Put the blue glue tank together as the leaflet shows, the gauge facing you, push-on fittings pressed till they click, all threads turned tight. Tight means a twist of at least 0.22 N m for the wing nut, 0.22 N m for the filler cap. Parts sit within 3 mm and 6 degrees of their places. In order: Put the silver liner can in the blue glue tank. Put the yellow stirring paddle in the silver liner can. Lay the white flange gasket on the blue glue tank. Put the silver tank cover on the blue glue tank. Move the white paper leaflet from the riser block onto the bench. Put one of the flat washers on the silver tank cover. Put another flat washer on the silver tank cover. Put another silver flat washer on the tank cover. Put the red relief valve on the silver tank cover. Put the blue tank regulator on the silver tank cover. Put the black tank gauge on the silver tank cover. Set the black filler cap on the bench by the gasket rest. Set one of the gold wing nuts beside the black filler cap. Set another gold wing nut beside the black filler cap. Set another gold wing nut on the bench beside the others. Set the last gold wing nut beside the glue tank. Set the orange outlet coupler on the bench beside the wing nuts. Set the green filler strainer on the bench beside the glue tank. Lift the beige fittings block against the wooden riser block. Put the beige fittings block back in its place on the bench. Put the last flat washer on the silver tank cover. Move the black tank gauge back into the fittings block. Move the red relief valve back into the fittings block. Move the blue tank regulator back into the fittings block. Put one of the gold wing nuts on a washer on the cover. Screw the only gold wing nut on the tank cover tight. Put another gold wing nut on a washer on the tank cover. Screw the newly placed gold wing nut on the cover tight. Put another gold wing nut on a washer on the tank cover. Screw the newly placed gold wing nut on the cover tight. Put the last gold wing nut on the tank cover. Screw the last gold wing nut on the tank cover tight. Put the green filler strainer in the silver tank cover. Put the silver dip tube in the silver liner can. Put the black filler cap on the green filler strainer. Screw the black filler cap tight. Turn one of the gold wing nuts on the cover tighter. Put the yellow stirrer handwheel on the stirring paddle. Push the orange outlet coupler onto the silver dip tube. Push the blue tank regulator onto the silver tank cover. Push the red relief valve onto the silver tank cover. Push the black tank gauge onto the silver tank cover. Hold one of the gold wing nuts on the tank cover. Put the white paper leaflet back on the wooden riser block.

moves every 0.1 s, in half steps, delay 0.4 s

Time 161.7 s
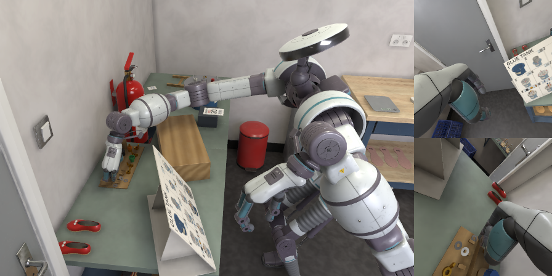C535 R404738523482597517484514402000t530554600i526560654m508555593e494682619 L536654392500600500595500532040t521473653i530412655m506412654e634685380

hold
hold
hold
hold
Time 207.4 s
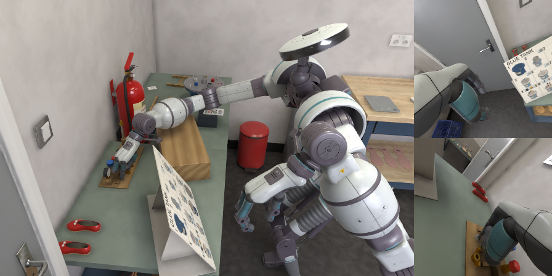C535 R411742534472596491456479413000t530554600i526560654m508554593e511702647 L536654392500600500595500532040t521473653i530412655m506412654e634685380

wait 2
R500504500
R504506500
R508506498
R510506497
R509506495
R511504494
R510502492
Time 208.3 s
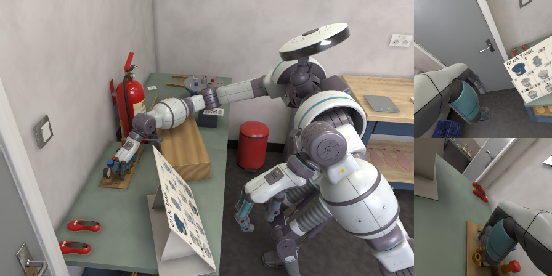C535 R411742534472596491456479413000t530554600i526560654m508554593e511702648 L536654392500600500595500532040t521473653i530412655m506412654e634685380

R512500489
R516500487
R510502490
R503500496
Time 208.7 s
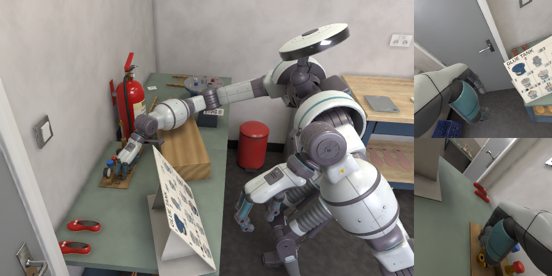C535 R413743534472596491456479413000t530554600i526560654m508554593e512703648 L536654392500600500595500532040t521473653i530412655m506412654e634685380

hold
hold
R500472500
R500448500
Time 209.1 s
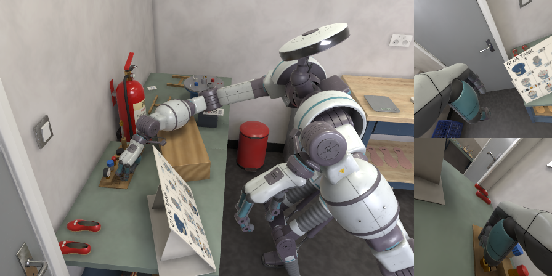C535 R416744531472596491456479413000t530554600i526560654m508554593e512704648 L536654392500600500595500532040t521473653i530412655m506412654e634685380

R500434500
R502448499
R500466500
hold
hold
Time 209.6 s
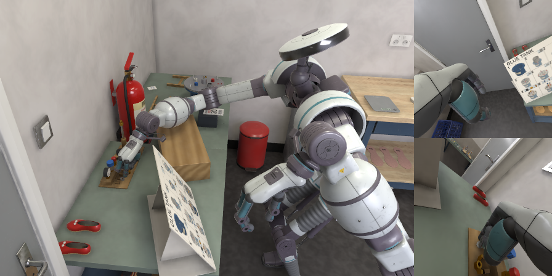C535 R416737531472596491456479413000t530554600i526560654m508554593e511702648 L536654392500600500595500532040t521473653i530412655m506412654e634685380

hold
R490504503497490504500
R483508507495482507500
R474512510492474511500
R470514512489468513500
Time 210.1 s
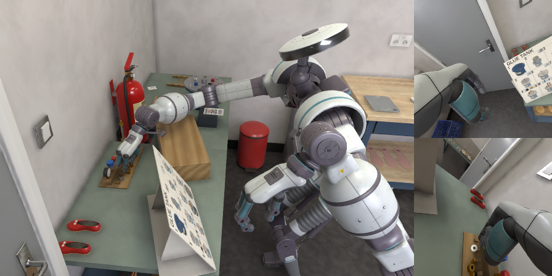C535 R416731531472596491456479413000t530554600i526560654m508554593e510699648 L536654392500600500595500532040t521473653i530412655m506412654e634685380

R466514512489466513500
R469518510491470512500
R476524506493478508500
R484536504496488505500e502518483
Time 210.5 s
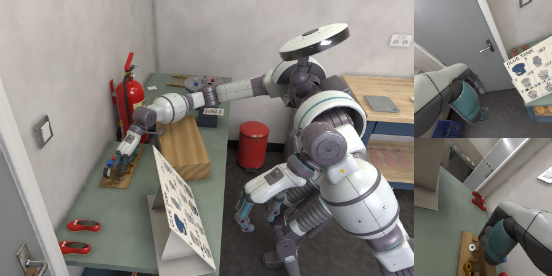C535 R413732532469594485467475409000t530554600i526560654m508554593e510700649 L536654392500600500595500532040t521473653i530412655m506412654e634685380

R490536503
R496530500
R504520498
R508512498
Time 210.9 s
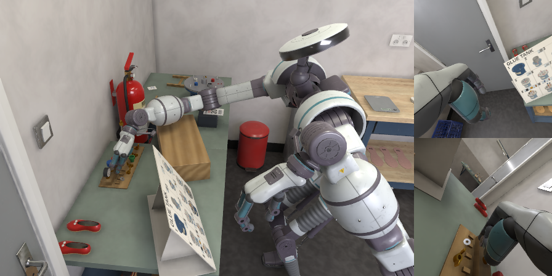C535 R407736533467590472489467406000t530554600i526560654m508554593e511703645 L536654392500600500595500532040t521473653i530412655m506412654e634685380

R512504498
R515502498
R519498497
R523500496
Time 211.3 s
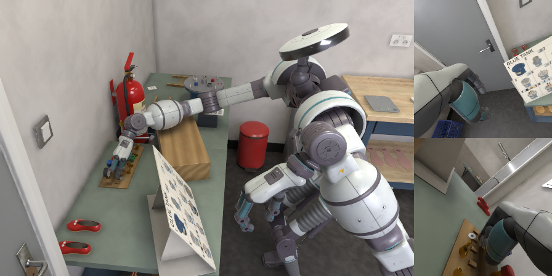C535 R405741533466589471491466407000t530554600i526560654m508554593e511706644 L536654392500600500595500532040t521473653i530412655m506412654e634685380

R521504497
R515510498
hold
hold
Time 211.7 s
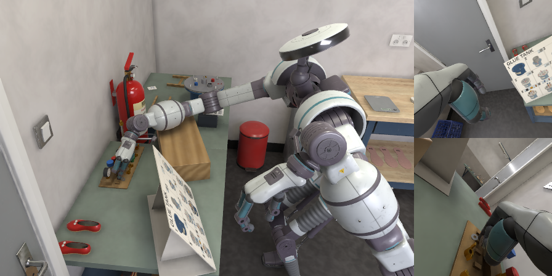C535 R409742533466590471490466406000t530554600i526560654m508554593e513707645 L536654392500600500595500532040t521473653i530412655m506412654e634685380

hold
hold
hold
R500502500
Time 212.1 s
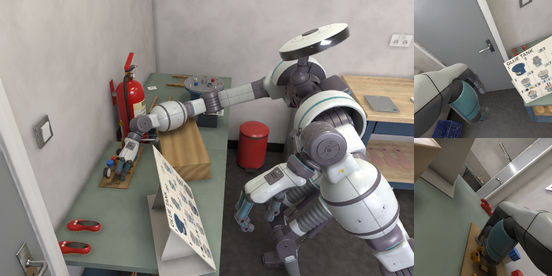C535 R412744533466590471490466406000t530554600i526560654m508554593e514708647 L536654392500600500595500532040t521473653i530412655m506412654e634685380

hold
R500504500
hold
R502504499
R504502498
R506502494
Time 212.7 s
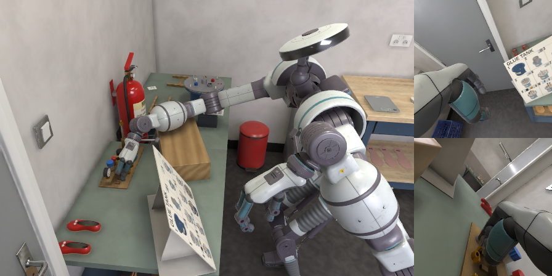C535 R412744532466590471490466406000t530554600i526560654m508554593e514708647 L536654392500600500595500532040t521473653i530412655m506412654e634685380

R508502489
R511502487
R511502487
R509504488
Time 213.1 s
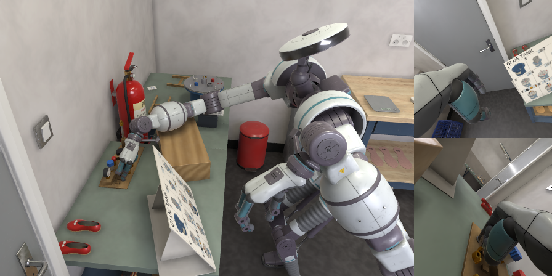C535 R412744532466589471490466406000t530554600i526560654m508554593e514708647 L536654392500600500595500532040t521473653i530412655m506412654e634685380

R508504489
hold
hold
hold
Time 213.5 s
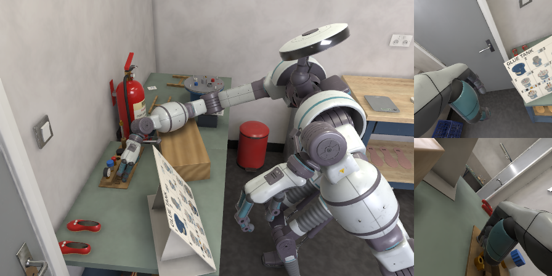C535 R414744530466589471490466406000t530554600i526560654m508554593e514708647 L536654392500600500595500532040t521473653i530412655m506412654e634685380

R501480497
R501454497
R497434499
R501442502
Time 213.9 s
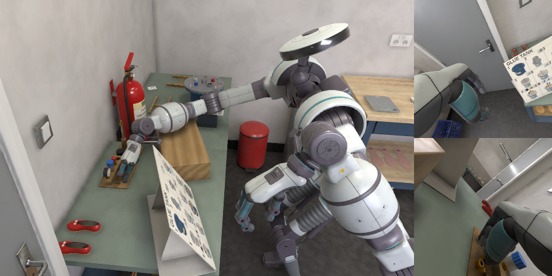C535 R415744529466589471490466406000t530554600i526560654m508554593e514709647 L536654393500600500595500532040t521473653i530412655m506412654e634685380

R501464502
R498486501
hold
hold
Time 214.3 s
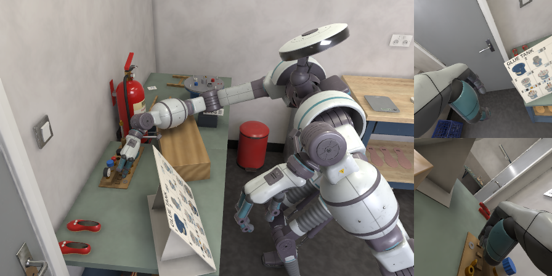C535 R415735529466590471490466406000t530554600i526560654m508554593e513706648 L536654392500600500595500532040t521473653i530412655m506412654e634685380

R500480500
R503464501e493480508
R501468502
hold
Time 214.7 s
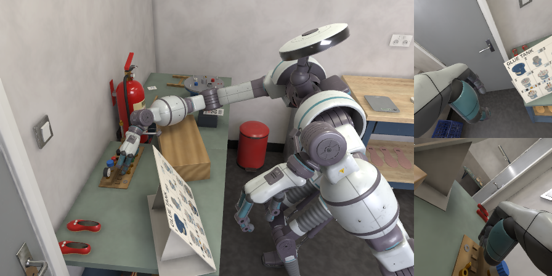C535 R415732529466590471490466406000t530554600i526560654m508554593e512704648 L536654392500600500595500532040t521473653i530412655m506412654e634685380

hold
hold
Ri500501500
Rt499501509i498510503
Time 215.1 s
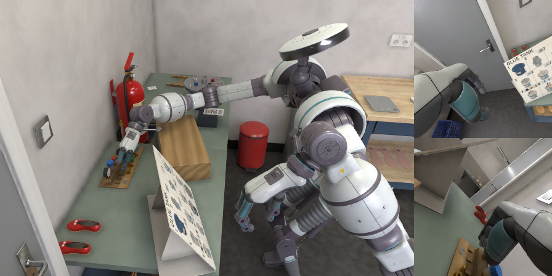C535 R415727529466590471490466406000t530554600i526560654m508554593e511701649 L536654392500600500595500532040t521473653i530412655m506412654e634685380

Rt497491534i497533505
Rt494462552i496554503
Rt493440543i497553499
Rt494441520i498544494
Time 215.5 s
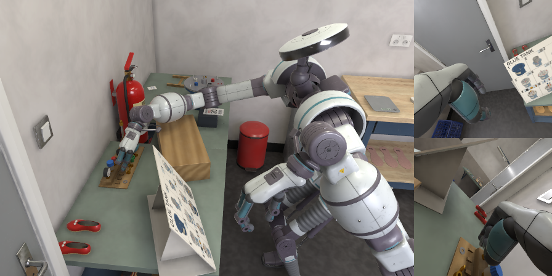C535 R415727529466590471490466406000t530554600i526560654m508554593e511701649 L535654392500600500595500532040t521473653i530412655m506412654e634685380

Rt498466502i500523495
Rt499485497
hold
R499502498t499503500i500499500
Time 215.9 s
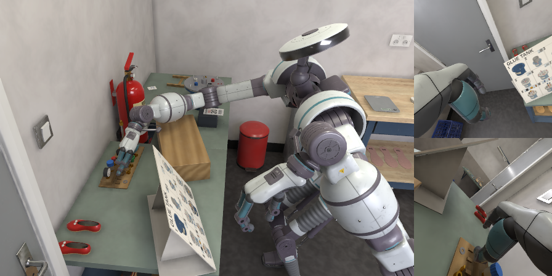C535 R415727529466590471490466406053t523511654i522613657m508554593e511701649 L536654392500600500595500532040t521473653i530412655m506412654e634685380

R496510497506506490500t500508501i500496501
R494520497513514482500t500512501i500493501
R491520496516520475500t500511500i500491501
R493520495517520472500t500511500i500489501
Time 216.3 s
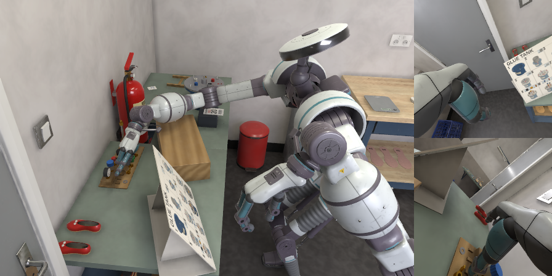C535 R415727529466590471490466406084t522487652i522629653m508554593e511701649 L536654392500600500595500532040t521473653i530412655m506412654e634685380

R494518494516520471500t499511500i499489500
R495518496514520472500t500510499i500489500
R496524497512520473500t500510494i499489499
R495526498511518474500t502512486i500490494
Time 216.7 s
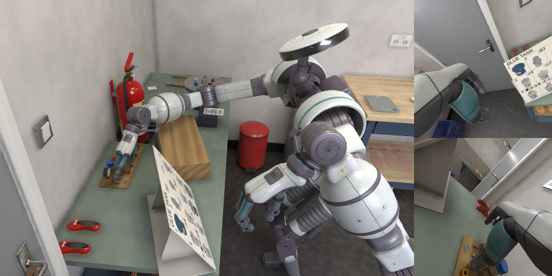C535 R414731529476595482477476406066t522501653i522620654m508554593e508698646 L536654392500600500595500532040t521473653i530412655m506412654e634685380

R497520499506512483500t502511482i501489488
Rt502506488i503490484
Rt501505492i503491486
R500498500t500507497i502491492
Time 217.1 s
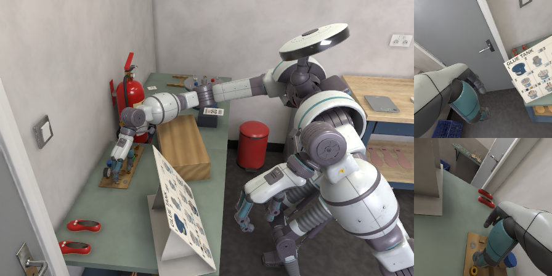C535 R414736529494600493460491409046t522514650i521606654m508554593e503694639 L536654392500600500595500532040t521473653i530412655m506412654e634685380

Rt500507498i502491497
Rt500508500i501495500
Ri500495500
Rt500498499i500497499m500500499
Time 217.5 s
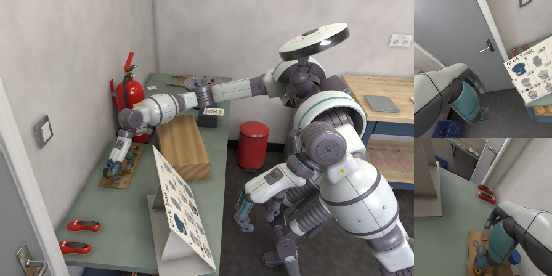C535 R414738529499600495457495410029t524524634i524591636m508554593e502693636 L536654392500600500595500532040t521473653i530412655m506412654e634685380

Rt500496500i500499500m501500500
Rt500499500i500499500m500500501
Rt500503500m500500501
Rt500505500
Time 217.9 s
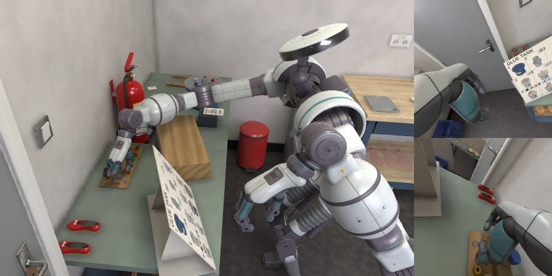C535 R414738529499600495457495410016t524533634i525584635m508554593e502693636 L536654392500600500595500532040t521473653i530412655m506412654e634685380

R501510502t500501499i500498499m500500499
R502528504502500499500t500502500i500501500e501504502
R502542504i500498500
R499542503t500503499i500497499m500499496
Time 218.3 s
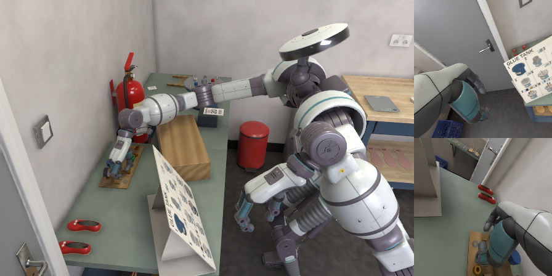C535 R414737529499600495457495410017t524532633i526583635m509554593e502693636 L536654392500600500595500532040t521473653i530412655m506412654e634685380

R500538500t500501500i500501500m500500501
R500530500t500499500m500500501
R500520500
hold
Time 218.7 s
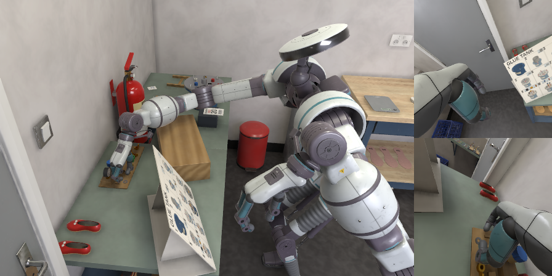C535 R414743529500600496457496410014t524534633i526582635m509554592e502694636 L536654392500600500595500532040t521473653i530412655m506412654e634685380

hold
hold
hold
R500502500
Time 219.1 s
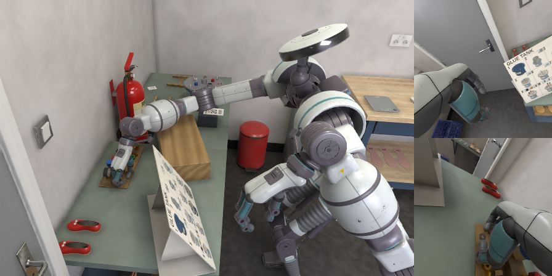C535 R414749529500600496457496410015t524534633i526583635m509554593e503697635 L536654392500600500595500532040t521473653i530412655m506412654e634685380

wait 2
R500502500
hold
Rt500503500i500497500
Rt500505500i500496500
Ri500496500
Ri500496500
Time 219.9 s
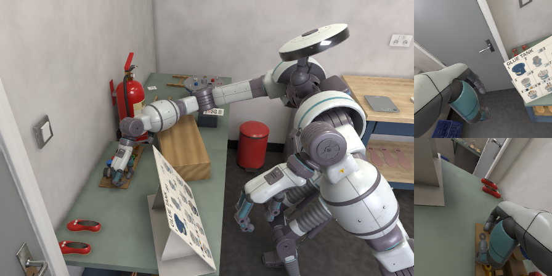C535 R414749529500600496457496410015t524534633i526583635m509554593e503698635 L536654392500600500595500532040t521473653i530412655m506412654e634685380

Ri500496500
Ri500496500
Rt500502500i500496500
R500502500t500503500i500496500
Rt500504500i500496500
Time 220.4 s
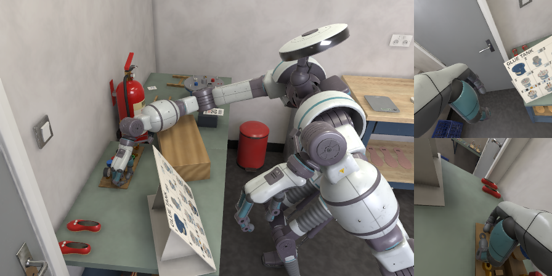C535 R414749529500600496457496410009t524538633i526579635m509554593e503698635 L536654392500600500595500532040t521473653i530412655m506412654e634685380

Rt500504500i500495500
Rt500501499i500499499
Rt501503498i501497498m500500496
hold
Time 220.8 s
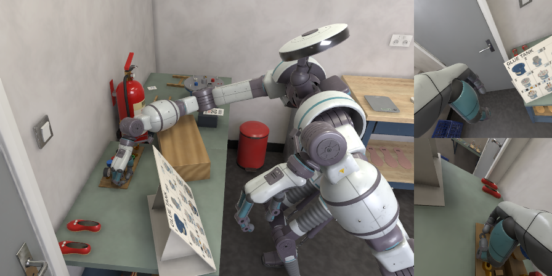C535 R414749529500600496457496410005t524539633i527574635m509554593e504698635 L536654392500600500595500532040t521473653i530412655m506412654e634685380

Rt501504499i501496499
Rm500500496
hold
Rm500500496
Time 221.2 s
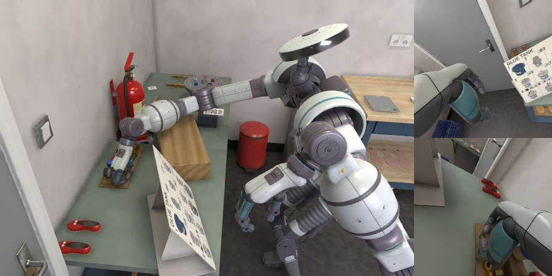C535 R414749529500600496457496410004t524539633i527574635m509554592e504698635 L536654392500600500595500532040t521473653i530412655m506412654e634685380

R500492500i500496498m500500496
R500466500
R506440511500502500500m500501497
R518428533500504500500t500503499i500497499m500501499
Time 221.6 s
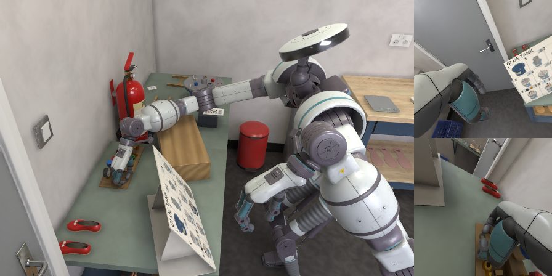C535 R414749529500600496457496410004t524539633i527573636m509554587e504698635 L536654392500600500595500532040t521473653i530412655m506412654e634685380

R531434561500506500500m500500501
R540442581500508500500e531474590
R547454593499508498500m500499502e541476599
R550460598499508498500i501497498e548480599
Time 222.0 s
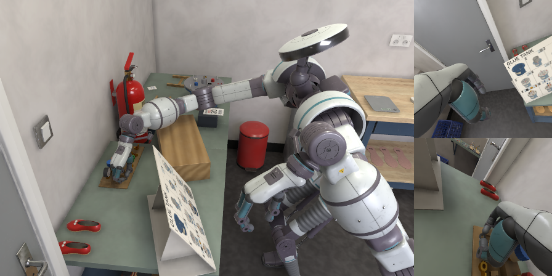C535 R414745529500600496457496410004t524539633i527573636m509554583e503695637 L535654392500600500595500532040t521473653i530412655m506412654e634685380

R552466599499510498500i501496498e555484595
R551466600501510497500t501504499m500501499e558480593
R551470600501510497500t501504498e563478589
R552474602501512497500m500501498e566476587
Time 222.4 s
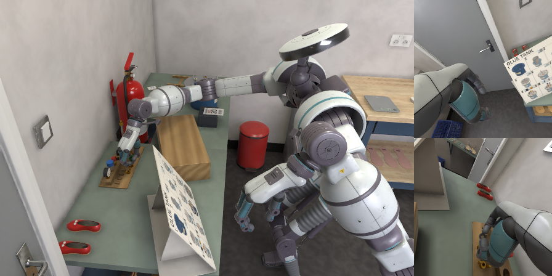C535 R422731545498600496452496412004t524539633i527573636m509554583e509690654 L536654392500600500595500532040t521473653i530412655m506412654e634685380

R552472602499514498500m500500498e572474586
R552474602499514498500e575472582
R551474600501516497500e576468577
R549474601502516499500e582464574
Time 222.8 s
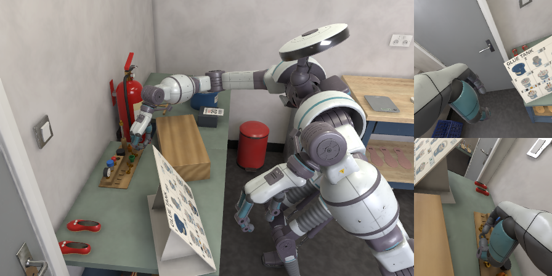C535 R432724565498600496446496416005t524539634i527573636m509555583e521687673 L536654392500600500595500532040t521473653i530412655m506412654e634685380

R549474601502518499500e584460570
R550476603499518498500e589456565
R547476602499518498500
R545474603502520499500
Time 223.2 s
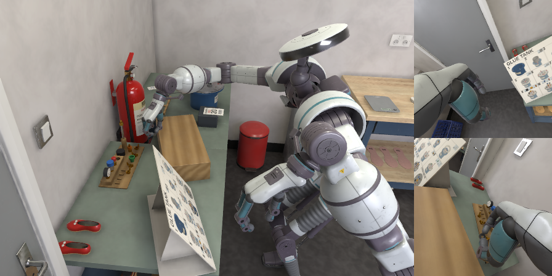C535 R442719583498600496439495421005t524539633i527573636m509555582e536681690 L536654392500600500595500532040t521473653i530412655m506412654e634685380

R545476603502520499500
R545476603501522497500t500503499i500497499m500500501
R544476604499522498500m500500502
R544476604500522500500m500500503
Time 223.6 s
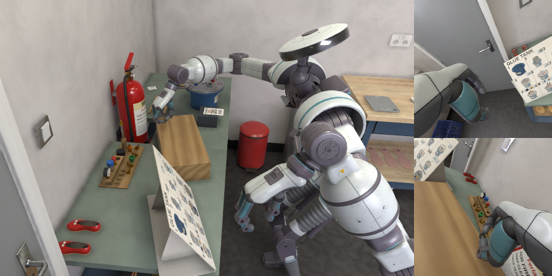C535 R453713606497600496428495431005t524539633i527573636m509555581e555672704 L536654392500600500595500532040t521473653i530412655m506412654e634685380

R542476605502520499500
R540478606502520499500
R538480607502520499500
R537480608502520499500
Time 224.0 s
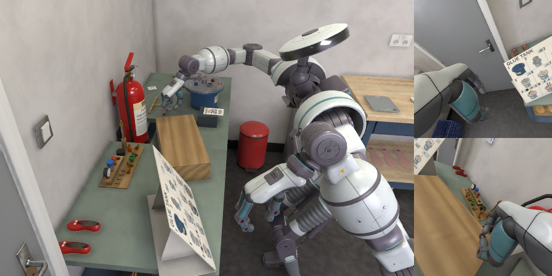C535 R462709627497600497418496443005t524539633i527573636m509555582e575661714 L536654392500600500595500532040t521473653i530412655m506412654e634685380

R537480608501520497500e582444503
R534480607500520500500e577454499
R532482608500518500500
R530484612502516499500
